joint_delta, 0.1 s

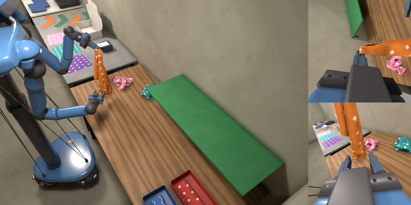R joints 24 -20 117 75 -81 -81, 417 -133 217, 56 79 -24, 82 -57 0, 55. L joints -9 21 142 35 -102 -101, 505 22 493, 61 -67 -43, -29 32 -90, 2. Torso joints 757. Base. Camera 124 -1357 1348, 38 59 -72, 85 -52 2

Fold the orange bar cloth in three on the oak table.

R502500499501498499500 L498500500498500500498 B501455500
